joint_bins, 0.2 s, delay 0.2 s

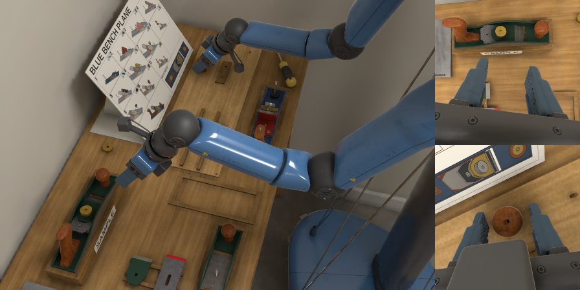R joints 21 11 72 -5 -50 9, 578 -420 38, 48 -26 -84, -47 -88 0, 56. L joints -5 25 90 0 -80 159, 695 162 254, 57 -5 -82, -38 -90 -21, 50. Torso joints 845. Base. Camera 455 839 1269, 4 -60 -80, -100 -6 0

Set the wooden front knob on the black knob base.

128 128 128 128 128 128 88 128 128 128 128 128 128 135 128 128 128 128
